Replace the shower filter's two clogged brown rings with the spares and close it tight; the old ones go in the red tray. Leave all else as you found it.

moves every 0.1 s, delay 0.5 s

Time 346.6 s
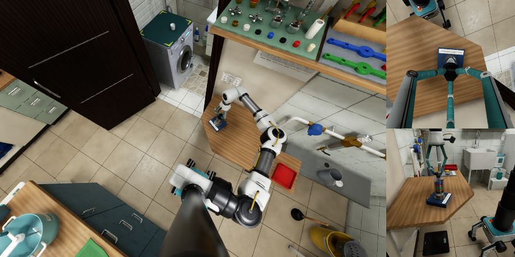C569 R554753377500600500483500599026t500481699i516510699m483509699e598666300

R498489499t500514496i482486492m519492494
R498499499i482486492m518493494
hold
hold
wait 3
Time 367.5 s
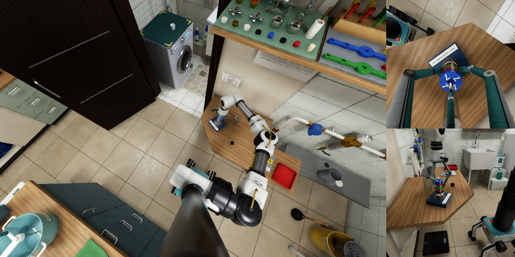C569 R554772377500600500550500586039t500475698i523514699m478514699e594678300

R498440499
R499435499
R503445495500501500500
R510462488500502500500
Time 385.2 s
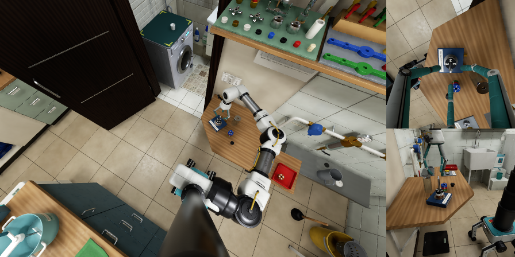C569 R554751377500600499600500508059t500464699i531518699m469518699e598667300

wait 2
R499510499
R499523499
R499541499
R499555499
R499562500
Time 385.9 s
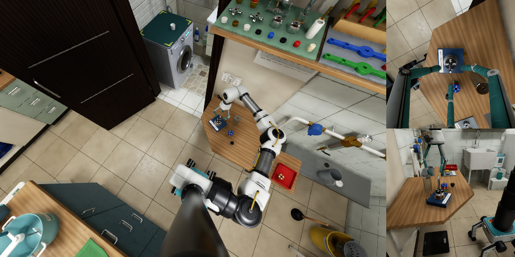C569 R554752377500600500600500508059t500464699i531518699m469518699e598667300

R499563499
R499554499
R499541499t500502500i498499500m501499500
R499526500t500508500i493496500m506496500
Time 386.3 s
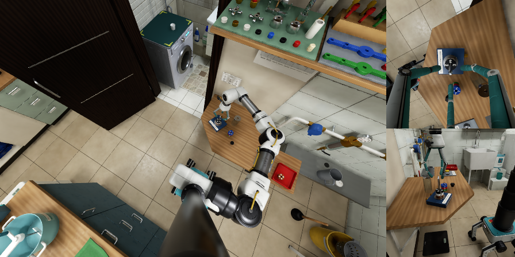C569 R554757377500600500600500508059t500464699i531518699m469518699e597670300

R498514500t500504499i495497499m505497499
R498506500t500521494i473484491m527484492
Rt500503501i498499501m501499501
Rt500505500i493496499m507496499
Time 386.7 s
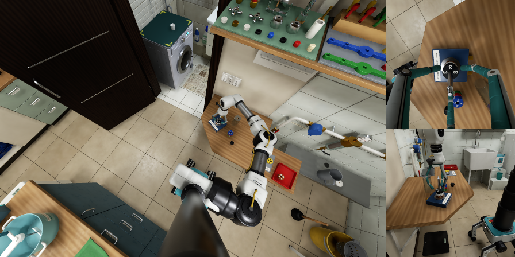C569 R554777377500600499600500508059t500464699i531518699m469518699e593680300

Rt500526492i468481487m532481487
Rt500545480i446468468m554468469
Rt500549477i442465463m558465464
R499494499t500546479i445464465m555465466
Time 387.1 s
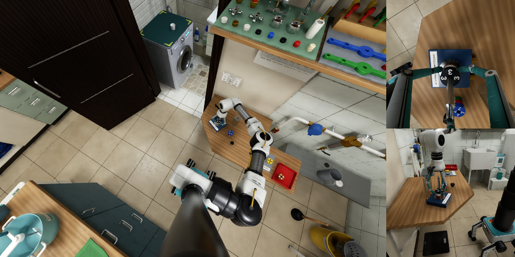C569 R554784377500600500600500508041t500472698i523513698m477514698e591684300

R499484499t500544480
R499469499
R499451499t500545480i446463465m555465465
R499437499t500547478i444462462m557464463
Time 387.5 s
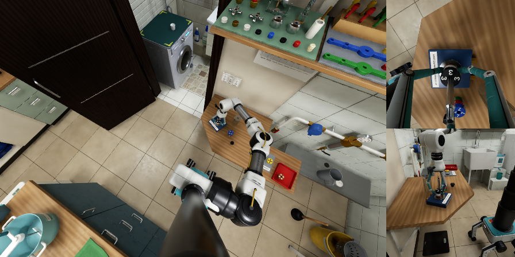C569 R554784377500600500600500508038t500474698i521514698m478514698e591684300

R499428499t500548478i443461462m558463462
R499427499
R499429498
R500442492
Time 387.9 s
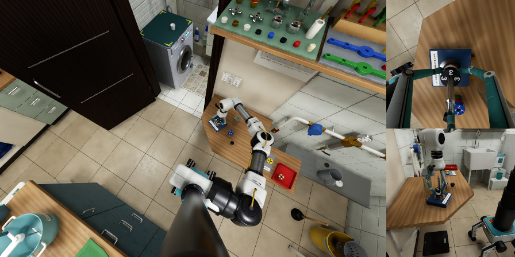C569 R554781377500600500600500508038t500475697i520515698m479514698e592682300

R501461483
R504488470
R507512458i443461461
R508532450
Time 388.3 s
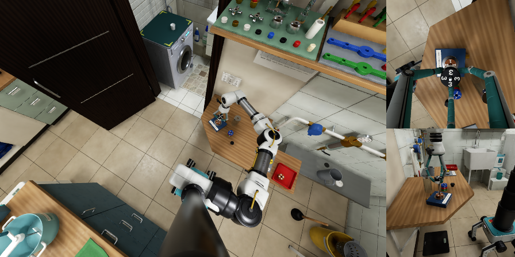C569 R554760377500600500600500508038t500475697i520514698m479514698e597672300

R508545447
R508553449
R507557452
R507560455
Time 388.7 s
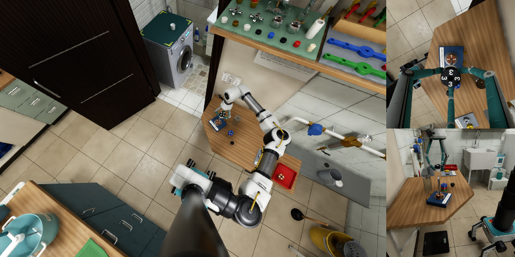C569 R555746373500600500600500508038t500475697i520514698m479514698e603664298

R506562458i444460461m557462462
R505564463
R503564470
R502558479
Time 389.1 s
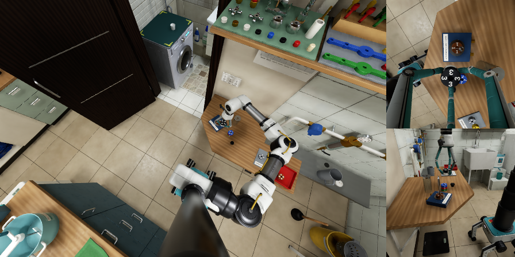C569 R558758358500600500600500508038t500475697i520514698m479514698e612670288

R501547489
R500533495t500527491i469478486m531480486
R499520498t500501500i500500501m500500501
R499510499t500499500m499500500
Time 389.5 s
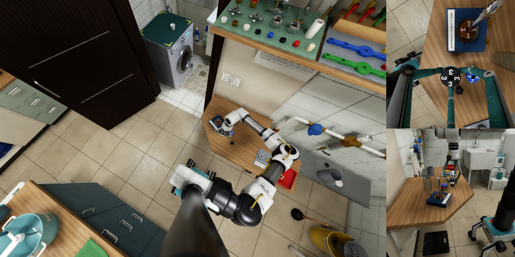C569 R560778345500600500600500508037t500474697i521513698m479513697e616679280

Rt500499500i501501500m499500500
Rt500499500i501500499m499500499
Rt500498500i502501499m499501500
Rt500494500i507503500m494503500
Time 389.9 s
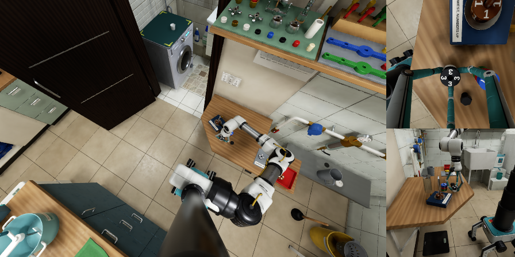C569 R561794340500600500600500508038t500473697i521513698m479513698e615688278

Rt500493501i507503501m493503501
R499497500t500496501
R499488500t500500501i502501501
R499477500t500501501
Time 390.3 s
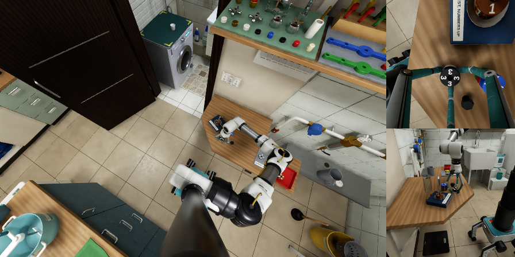C569 R561797340500600500600500508044t500470698i523514698m477514698e614689277

R498460502m499500501
R497447505
R496439514
R494437522
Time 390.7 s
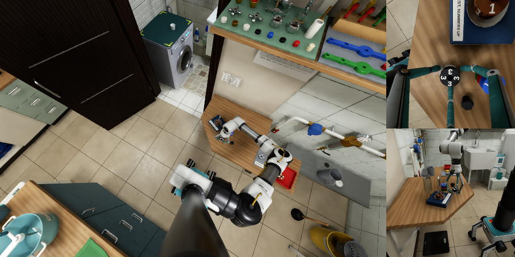C569 R561797340500600500600500508058t500463698i530517699m470517699e614689277

R493439532
R491441538
R490444543
R489447546
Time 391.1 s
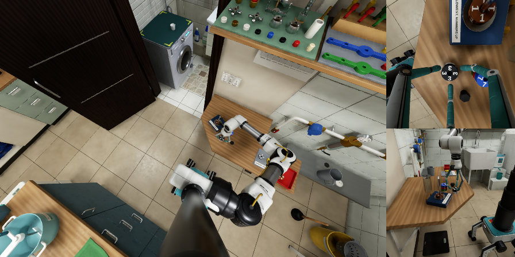C569 R561787340500600500600500508059t500464699i531518699m469518700e616684277

R489451550
R489457552
R488468550
R489481546
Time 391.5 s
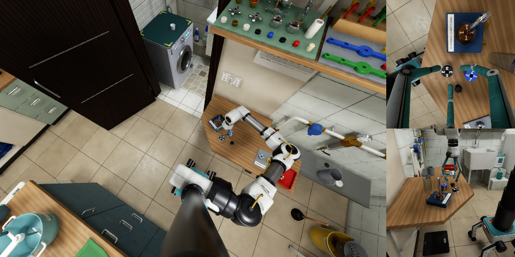C569 R560768349500600500600500508059t500464699i531518699m469518700e615676283

R492498534
R495509522
R497512511
hold
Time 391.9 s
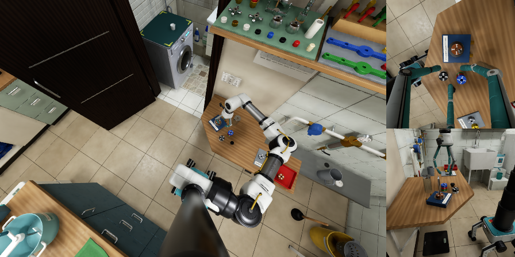C569 R557753364500600500600500508059t500464699i531518699m469518700e608668292

hold
hold
hold
hold
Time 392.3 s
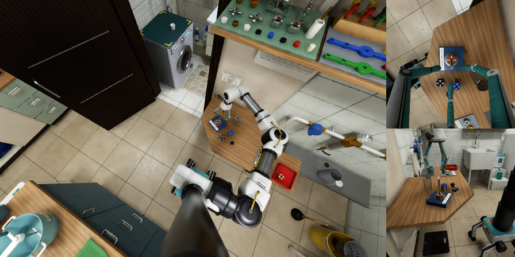C569 R554750376500600499600500508059t500464699i531518699m469518700e599667300

R499508499
R498518499
R498533499
R498545500
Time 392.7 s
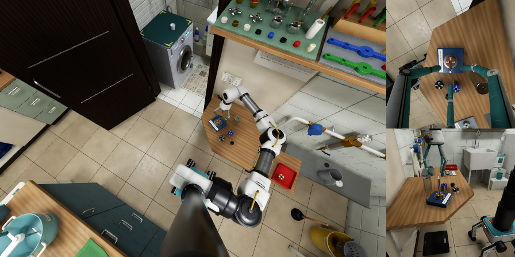C569 R554752377500600500600500508059t500464699i531518699m469518700e598668300

R499554500
R499559500
R499557500
R498553499
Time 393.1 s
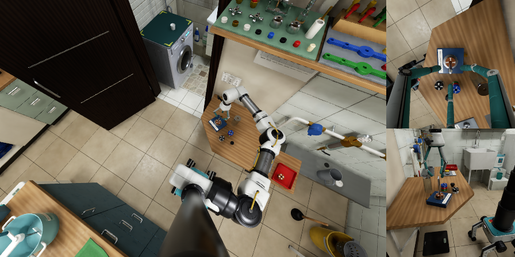C569 R554755377500600500600500508059t500464699i531518699m469518700e598669300

R499544499
R499533499t500503500i498499500m503499500
R498520500t500505500i496498500m505498500
R499511499t500505500i496498500m505497500
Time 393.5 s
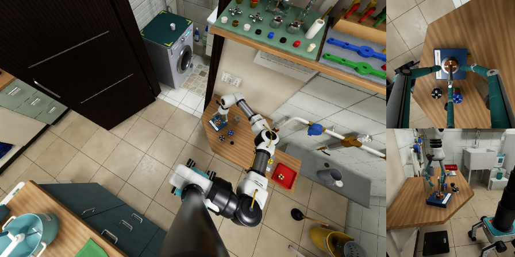C569 R554772377500600499600500508059t500464699i531518699m469518700e595677300

R499505499t500505500i496498500m505497500
R499502499t500505500i496498500m504497500
Ri496497500m503498500
Rt500513496i483490495m517490494
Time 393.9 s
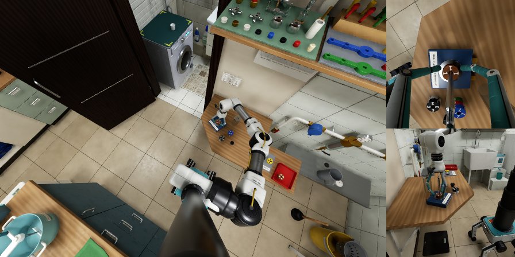C569 R554786377500600500600500508056t500466699i530517699m470517700e590685300

Rt500529490i464479485m537479484
Rt500537485i456474478m546474477
R499493500t500531489i461477482m539478482
R499484500t500528491i464478484m537480484
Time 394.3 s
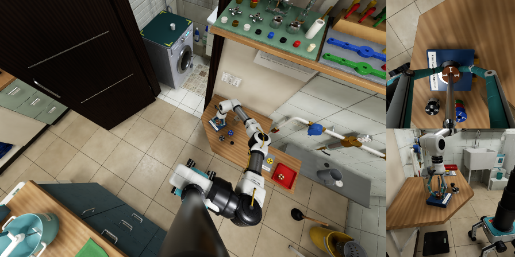C569 R554788377500600500600500508044t500472700i525515700m476514700e589686300

R500469500t500526491i465478484m536480484
R500452500i465478485
R499438500t500525492m536481485
R499428500t500527491i465478484
R499425500
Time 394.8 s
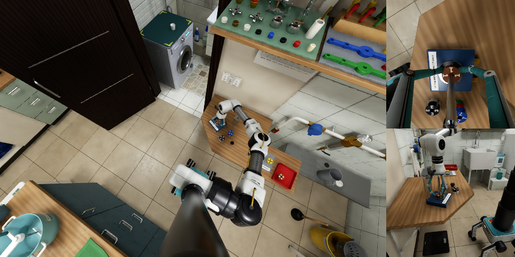C569 R554788377500600500600500508038t500476698i523515699m478513699e589686300

R499425500
R503433497500501500500
R510445491500503500500i464477484m537481484
R521461480500506500500
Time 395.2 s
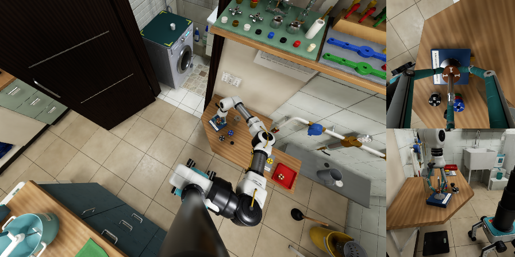C569 R554776377500600500600500508039t500475698i523514699m478512699e593680300

R534475469500508500500
R546486459499510500500
R552494454499511500500
R555498451499512500500
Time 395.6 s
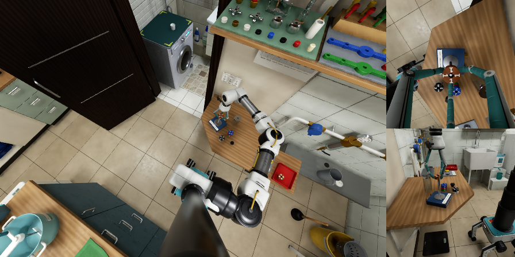C569 R554754377500600501600500508039t500476698i523514699m478513699e598669300

R555501451500512500500
R555504451500512500500
R555506451499512500500
R555507451499512500500
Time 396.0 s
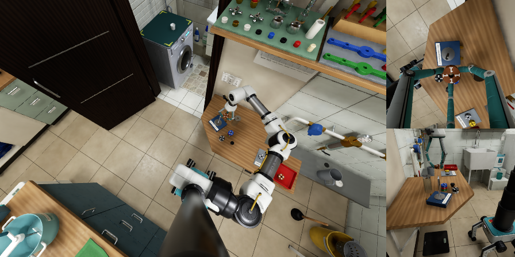C569 R564744369500600501600500501039t500475698i524514699m478513699e609664292

R555508451499512500500e529499441
R555508451499512500500e526497440
R555509451499512500500
R555510452499512500500
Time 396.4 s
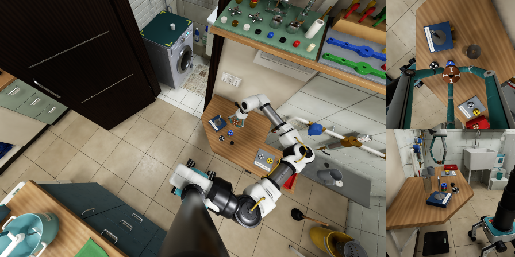C569 R581744355500600501599500488039t500476698i524514699m478513699e623664276

R555511452499512500500
R555511452500512499500
R555512452500512499500
R555512452500512499500
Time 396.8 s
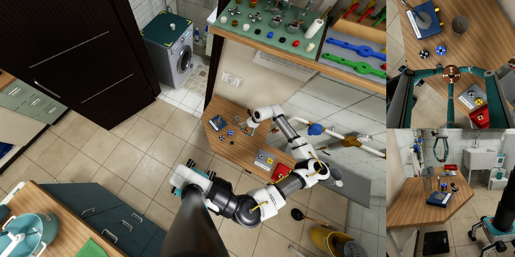C569 R598747340500600501597500475039t500476698i524514699m478513699e632664258

R555513452500512500500
R555514452500512500500
R555515452500512500500t500526492i463478483m537481484
R554515452500512499500
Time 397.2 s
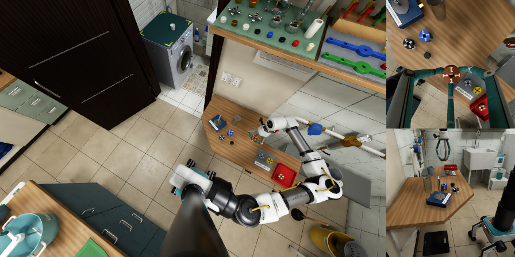C569 R616751325500600500593500463039t500476698i524514699m478513699e637663240

R554516452500512499500
R554516453500512499500e497495468
R554517452500512500500
R554518453500512500500
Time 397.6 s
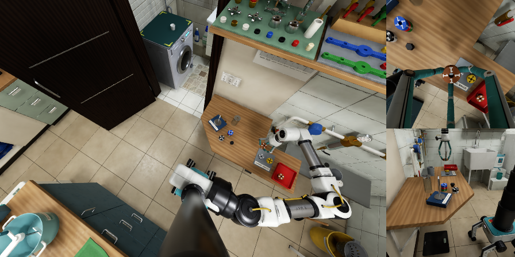C569 R634756310500600500587500451039t500476698i524514699m478513699e639663223

R554519453500512500500
R554521453500512499500
R553522453500512499500
R551524455500512499500
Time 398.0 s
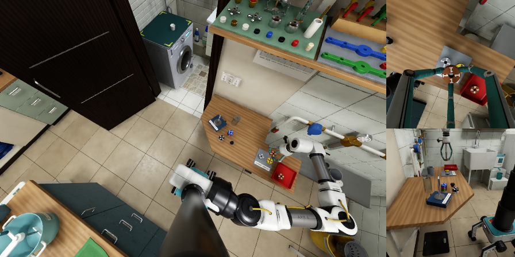C569 R651761296500600500580500440039t500476698i524514699m478513699e638663210

R549527456500512499500
R543529462500511499500
R532528471500509499500
R520522482500506499500
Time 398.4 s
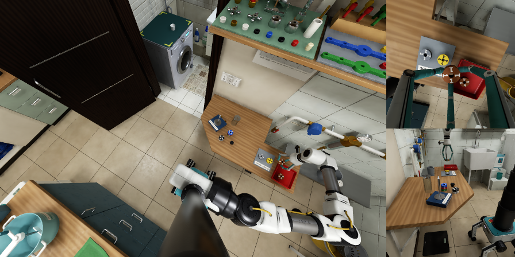C569 R668768281499600500571501430039t500476698i524514699m478513699e637662203

R509513491
hold
hold
hold
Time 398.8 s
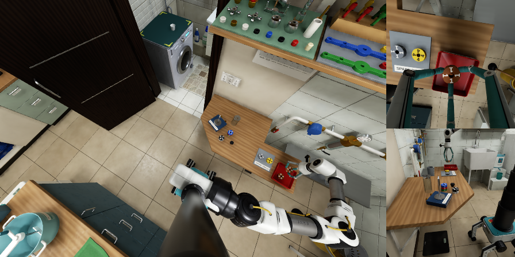C569 R684776268500600500561501421039t500476698i524514699m478513699e636665202

Rt500525492i463479483m537482484
hold
hold
Rt500526492i461478482m538481484
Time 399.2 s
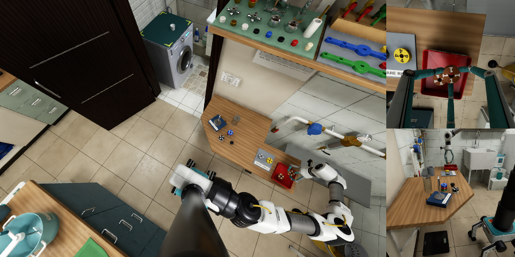C569 R690782263500600500557500418039t500476698i524514699m478513699e636667203

R497497500
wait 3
Rt500525493i462478483m537481484
hold
R499499500
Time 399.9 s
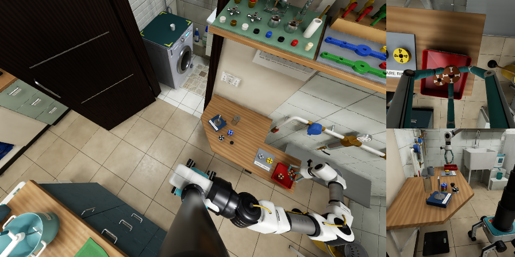C569 R690782263500600500557500418039t500476698i524514699m478513699e636667203

R499506499t500524493i463480484m536482485
R499514499t500522493i465481485m534483486
R499524498t500521494i466481486m533484487
R499530499i467482486m532484487
R499529499500500500500i466481486m533484487
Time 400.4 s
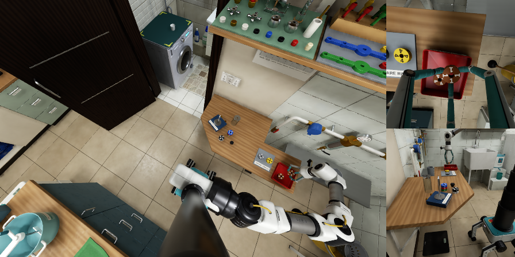C569 R689782263500600500557500418039t500475698i524514699m478513699e636667203

R498524499t500516495i474486490m525488491
R498516500t500505499i491495498m509496498
R498509500t500499500i501500500m499500500
R498504500t500499500i501500500m499501500
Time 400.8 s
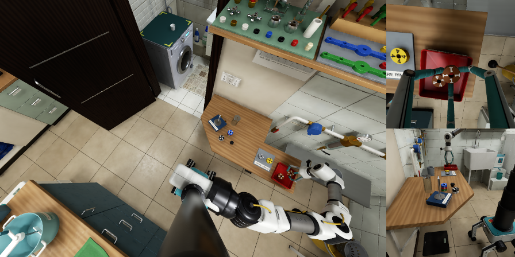C569 R690786263500600500557500418039t500475698i524514699m478513699e636669205

Rt500498500i501501500m499501500
Rt500498500i501501500m499501500
Rt500495500i504502500m495503500
Rt500495500i505503500m493503500
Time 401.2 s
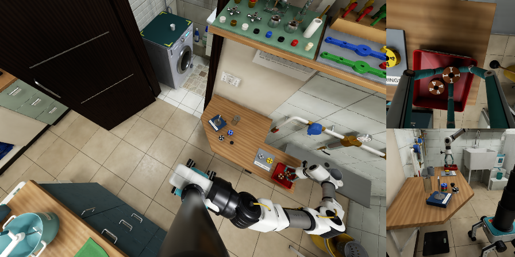C569 R690795263500600500557500418040t500475698i524514699m478514699e635674208

Rt500496501m493503500
Rt500498501i503502500m495502500
Ri501500500
Rt500499500i500499500
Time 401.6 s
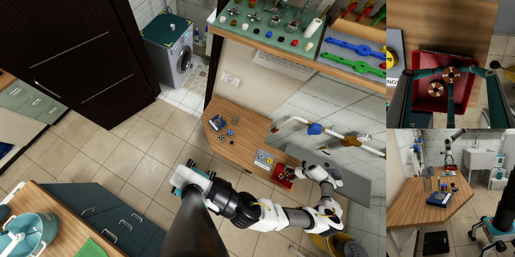C569 R690796263500600500557500418045t500472699i526516699m476515699e635674209

R498497500m501499500
R498489500m502499500
R498478500t500498500i501500500m501499500
R496467501i500501500
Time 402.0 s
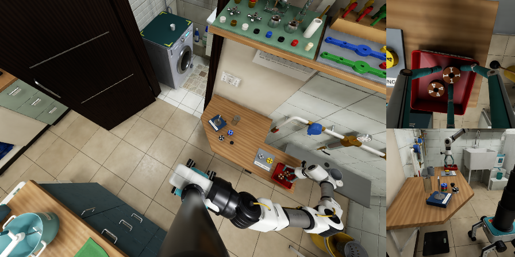C569 R690796263500600500557500418057t500467699i531518699m469518699e635674209

R491461505t500499500
R480463514
R467469525
R454478533e502489501
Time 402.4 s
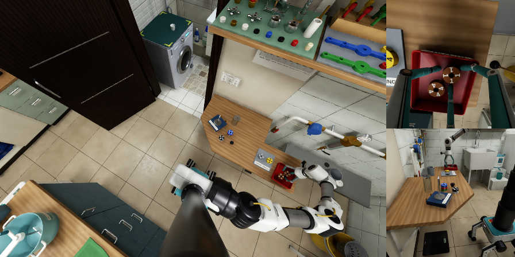C569 R690796263500600500557500418058t500466699i531518699m469518699e635674209

R447484539
R443490541
R441494543
R441499543
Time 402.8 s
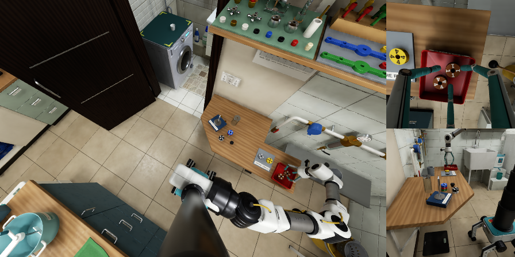C569 R688786264500600500557500418059t500464699i531518699m469518699e636669204

R441503543
R443507542
R445512540
R455516532
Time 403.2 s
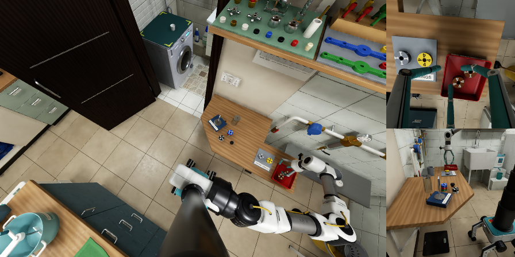C569 R674780275500600500557500418059t500464699i531518699m469518699e636666204

R468518522
R481514512
hold
hold
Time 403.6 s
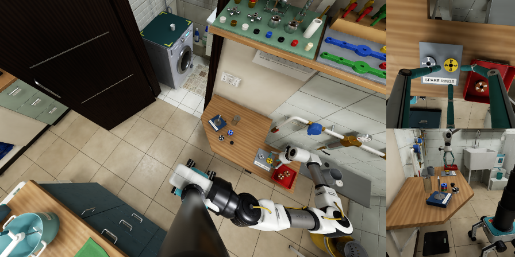C569 R656781289500600500557500418059t500464699i531518699m469518699e637668211

R498500500
hold
hold
hold
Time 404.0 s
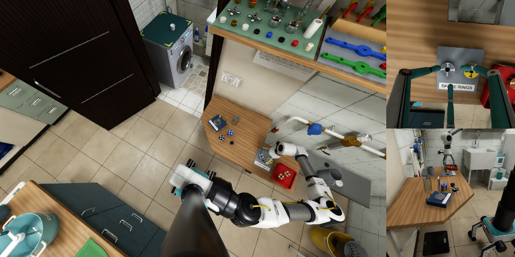C569 R644786297500600500557500418059t500464699i531518699m469518699e637671218

hold
hold
R499499499
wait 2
R497506501
R496513502e499506507
R495518502e499507510
R497518501t500503500i498498500m502499500
R498514500t500505500i493496500m507496500
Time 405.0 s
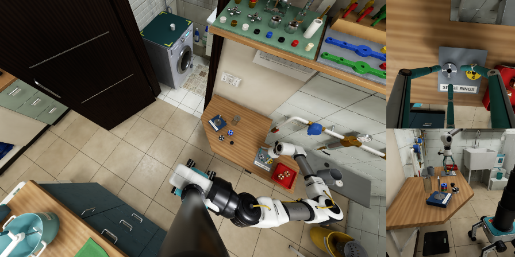C569 R644788298500600500557500418059t500464699i531518699m469518699e637672219

R498509499t500505500i492495500m504498500
R499504499t500505500i496498500m504498500
Rt500505500i497498500m503498500
R499499500t500506499i493496499m507496499
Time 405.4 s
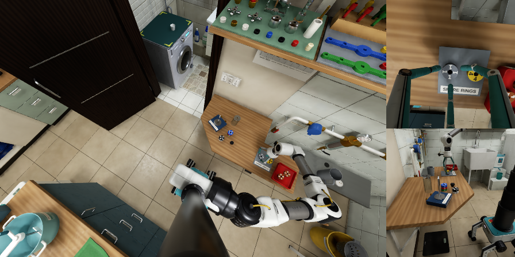C569 R643791298500600500557500418059t500464699i531518699m469518699e637673221

Rt500525492i468481488m531482488
Rt500542482i448470471m551470472
Rt500543482i448469470m552470471
R498494500t500534487i457472477m543474478
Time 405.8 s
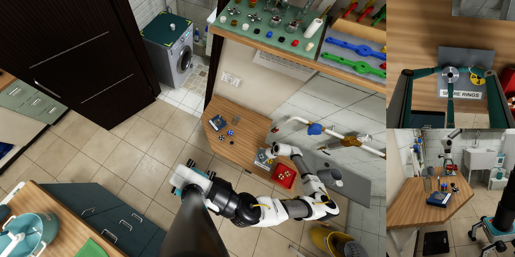C569 R643795298500600500557500418046t500470699i524514699m474515699e637674222

R498485501t500531489i461472479m541474480
R492472506t500529490i462472481m539475482
R482461514t500529490i463473481m538476482
R469456525
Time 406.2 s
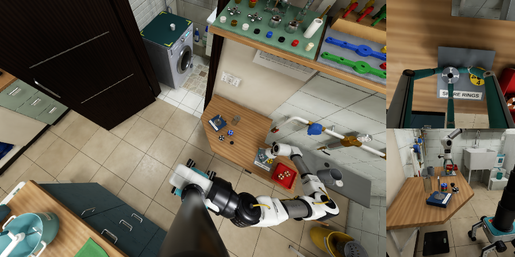C569 R643795298500600500557500418038t500474698i521514699m478514698e637675222

R460455533
R454458539t500531489i461473480m539475481
R452461542
R449464544i460472479m540475480e498493539
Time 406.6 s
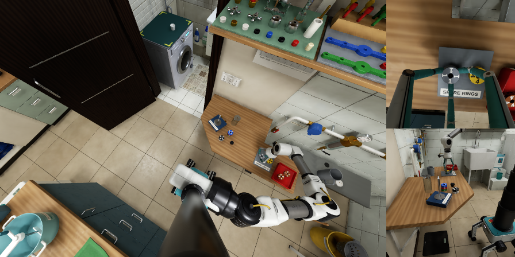C569 R643792299500600500557500418038t500475698i521514699m478514698e637673222

R448466544
R447467545
R447469544t500533488i459471477m541474479
R447471545t500534488i458471477m542473479
